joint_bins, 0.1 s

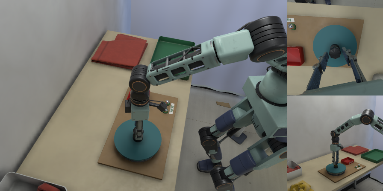R joints -29 50 -34 83 31 56 168, 599 77 125, 0 0 -100, 2 100 0, 53. Torso joints 373. Base. Camera 664 577 900, -10 -65 -75, -99 10 5

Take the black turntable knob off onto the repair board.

128 128 128 128 128 128 128 52 128 128 128 128
